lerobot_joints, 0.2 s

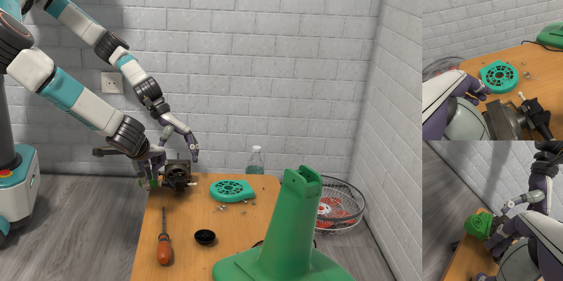R joints 82 83 -97 91 -32 33 64, 510 -418 351, 22 -1 -98, 32 95 7, 34, tips 15 20 122, 24 71 123, 6 68 123, -8 32 78, -18 33 70. L joints 80 -8 -87 65 24 -48 89, 601 -295 354, -13 -45 -88, -98 16 7, 91, tips 15 4 122, 21 -103 119, 4 -102 123, -12 -101 119, -28 -97 101. Torso joints 7. Camera 435 -1469 951, 20 89 -41, 98 -20 4
{"right_j1.pos": 82.3, "right_j2.pos": 83.1, "right_j3.pos": -97.0, "right_j4.pos": 90.9, "right_j5.pos": -31.9, "right_j6.pos": 32.8, "right_j7.pos": 63.7, "right_grip.pos": 37, "right_thumb_x.pos": 15.2, "right_thumb_y.pos": 19.8, "right_thumb_z.pos": 122.0, "right_index_x.pos": 23.9, "right_index_y.pos": 70.6, "right_index_z.pos": 122.9, "right_middle_x.pos": 6.2, "right_middle_y.pos": 67.8, "right_middle_z.pos": 123.1, "right_ring_x.pos": -8.3, "right_ring_y.pos": 31.6, "right_ring_z.pos": 78.3, "right_little_x.pos": -18.4, "right_little_y.pos": 32.6, "right_little_z.pos": 70.4, "left_j1.pos": 79.7, "left_j2.pos": -8.3, "left_j3.pos": -87.4, "left_j4.pos": 65.0, "left_j5.pos": 23.6, "left_j6.pos": -48.1, "left_j7.pos": 89.3, "left_grip.pos": 98, "left_thumb_x.pos": 14.6, "left_thumb_y.pos": 4.0, "left_thumb_z.pos": 122.0, "left_index_x.pos": 21.2, "left_index_y.pos": -102.7, "left_index_z.pos": 119.3, "left_middle_x.pos": 3.9, "left_middle_y.pos": -102.1, "left_middle_z.pos": 122.8, "left_ring_x.pos": -12.3, "left_ring_y.pos": -101.1, "left_ring_z.pos": 119.3, "left_little_x.pos": -28.2, "left_little_y.pos": -97.4, "left_little_z.pos": 100.7, "t1.pos": 6.9}

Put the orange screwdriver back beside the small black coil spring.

{"right_j1.pos": 80.8, "right_j2.pos": 84.0, "right_j3.pos": -97.0, "right_j4.pos": 91.8, "right_j5.pos": -28.0, "right_j6.pos": 26.5, "right_j7.pos": 66.5, "right_grip.pos": 27, "right_thumb_x.pos": 15.2, "right_thumb_y.pos": 27.8, "right_thumb_z.pos": 122.0, "right_index_x.pos": 23.9, "right_index_y.pos": 66.6, "right_index_z.pos": 122.9, "right_middle_x.pos": 6.2, "right_middle_y.pos": 66.7, "right_middle_z.pos": 123.1, "right_ring_x.pos": -8.3, "right_ring_y.pos": 31.6, "right_ring_z.pos": 78.2, "right_little_x.pos": -18.2, "right_little_y.pos": 32.8, "right_little_z.pos": 70.8, "left_j1.pos": 81.9, "left_j2.pos": -4.5, "left_j3.pos": -87.1, "left_j4.pos": 72.1, "left_j5.pos": 25.3, "left_j6.pos": -51.6, "left_j7.pos": 90.0, "left_grip.pos": 98, "left_thumb_x.pos": 14.7, "left_thumb_y.pos": 4.1, "left_thumb_z.pos": 122.0, "left_index_x.pos": 21.2, "left_index_y.pos": -102.9, "left_index_z.pos": 119.2, "left_middle_x.pos": 3.9, "left_middle_y.pos": -100.9, "left_middle_z.pos": 123.0, "left_ring_x.pos": -12.1, "left_ring_y.pos": -100.2, "left_ring_z.pos": 119.9, "left_little_x.pos": -28.1, "left_little_y.pos": -97.6, "left_little_z.pos": 100.5, "t1.pos": 6.4}
